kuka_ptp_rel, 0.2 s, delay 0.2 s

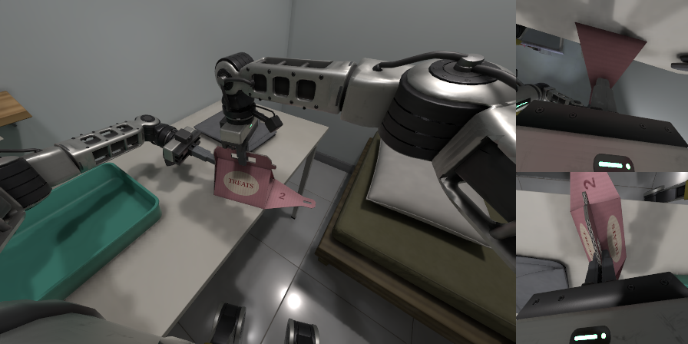R joints 97 -13 -98 56 -79 86 -15, 458 124 115, 0 0 -100, -99 12 0, 3. L joints 57 54 -66 68 147 -82 81, 469 218 89, -12 -94 -31, 99 -12 0, 0. Torso joints 336. Base. Head 11 46. Camera 119 16 430, 68 14 -72, 20 -98 0

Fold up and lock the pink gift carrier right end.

R: PTP_REL {A1 0.80, A2 0.12, A3 0.51, A4 0.08, A5 0.43, A6 0.72, A7 0.48}
R: GRIP(0.7)
L: PTP_REL {A1 0.68, A2 -0.27, A3 0.65, A4 -6.12, A5 -0.45, A6 -5.40, A7 -2.09}
